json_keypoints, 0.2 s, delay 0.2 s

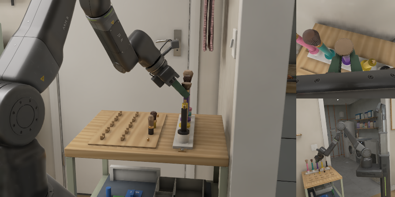R 677 120 133, 62 -31 -72, -45 -89 0, 17. Base. Camera -149 -686 416, 62 74 -25, 77 -64 0
{"arm": {"points": [602.4, 156.9, 219.9, 685.0, 136.6, 133.3, 668.5, 103.7, 133.1]}, "base": [0.0, 0.0, 0.000]}

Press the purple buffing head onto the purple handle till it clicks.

{"arm": {"points": [603.4, 156.7, 220.6, 689.8, 145.8, 133.2, 664.0, 94.1, 133.1]}, "base": [0.1, 0.0, 0.000]}
